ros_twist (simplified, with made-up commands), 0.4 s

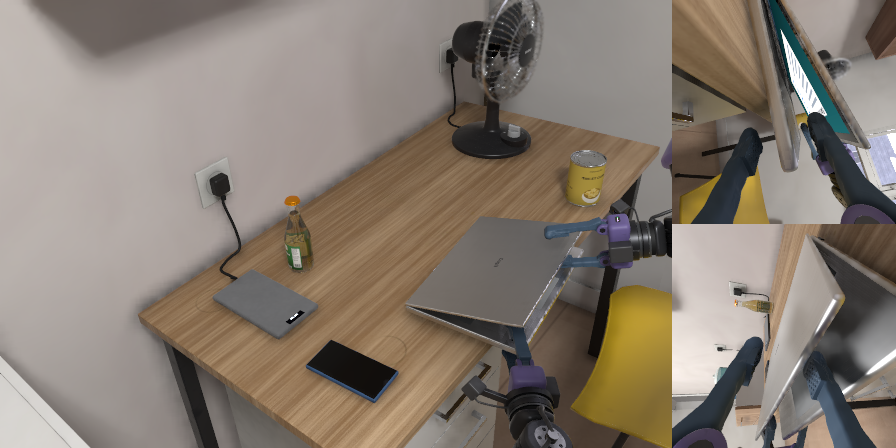R 459 -523 61, 85 48 -21, -22 -4 -97, 45. L 418 -324 3, 64 -77 1, -1 0 100, 50. Camera 80 354 743, 61 -56 -56, -71 -69 -8

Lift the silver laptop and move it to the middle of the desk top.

right_twist: {linear: {x: 0.001, y: 0.001, z: 0.000}, angular: {x: 0.00, y: 0.00, z: 0.00}}
right_gripper: {position: 0.005}
left_twist: {linear: {x: 0.002, y: -0.001, z: 0.001}, angular: {x: 0.00, y: 0.00, z: 0.00}}
left_gripper: {position: 0.010}
